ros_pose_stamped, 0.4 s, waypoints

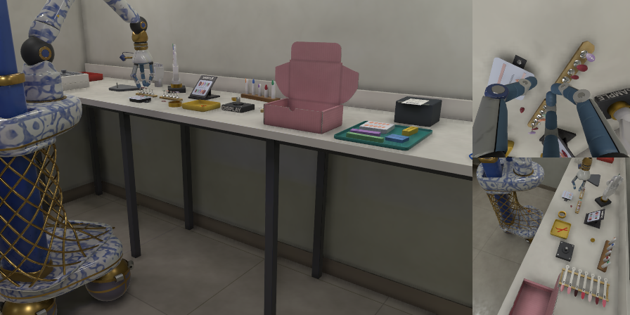R 473 -217 865, 5 -2 -100, 91 -42 5, 18, tips 0 -35 147, 7 4 147, -8 4 147. Base. Camera -1387 -1100 1153, 92 23 -30, 24 -97 -1
pose: {position: {x: 0.4732, y: -0.2174, z: 0.8649}, orientation: {x: 0.841, y: 0.540, z: 0.016, w: 0.021}}
gripper: {position: 0.0182}
thumb: {thumb_x: 0.0000, thumb_y: -0.0345, thumb_z: 0.1469}
index: {index_x: 0.0073, index_y: 0.0038, index_z: 0.1470}
middle: {middle_x: -0.0075, middle_y: 0.0042, middle_z: 0.1470}
base: {forward: 0.0000, left: 0.0000, turn_left: 0.000}

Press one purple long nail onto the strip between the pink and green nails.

pose: {position: {x: 0.5254, y: -0.1654, z: 0.8658}, orientation: {x: 0.841, y: 0.535, z: -0.036, w: -0.071}}
gripper: {position: 0.0173}
thumb: {thumb_x: 0.0000, thumb_y: -0.0344, thumb_z: 0.1474}
index: {index_x: 0.0063, index_y: 0.0031, index_z: 0.1460}
middle: {middle_x: -0.0077, middle_y: 0.0040, middle_z: 0.1466}
base: {forward: 0.0004, left: -0.0004, turn_left: 0.000}
